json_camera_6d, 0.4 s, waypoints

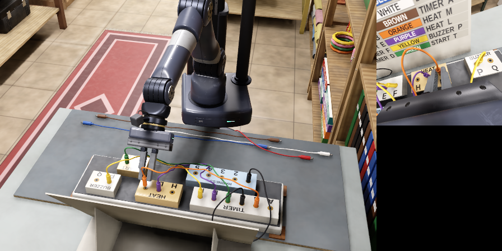R -111 131 1083, -15 99 -7, -98 -14 15, 11. Base. Camera 1022, 1 -77 -64
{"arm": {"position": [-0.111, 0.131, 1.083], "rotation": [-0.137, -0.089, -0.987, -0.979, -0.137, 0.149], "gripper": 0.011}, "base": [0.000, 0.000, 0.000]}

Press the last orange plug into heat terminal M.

{"arm": {"position": [-0.110, 0.144, 1.096], "rotation": [-0.136, -0.090, -0.987, -0.979, -0.138, 0.148], "gripper": 0.000}, "base": [0.000, 0.000, 0.000]}
